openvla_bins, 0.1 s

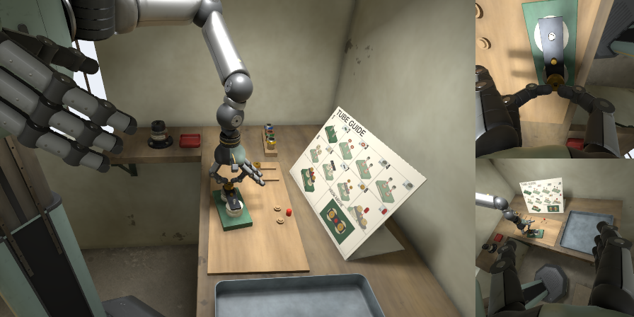R -147 -63 307, 64 27 72, 44 65 -63, 126, tips 0 -75 145, 23 74 147, 0 74 147, -23 74 147. L -26 77 956, -3 83 56, -99 4 -11, 6, tips 0 13 129, 23 -101 130, 0 -11 130, -23 -101 130. Base. Camera 695, 3 -83 -56

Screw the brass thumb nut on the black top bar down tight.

128 128 128 128 128 128 255 128 128 128 128 128 128 128 128 128 128 128 128 128 128 128 128 128 128 13 128 128 128 128 128 128 128 128 128 128 128 128 128 128 128
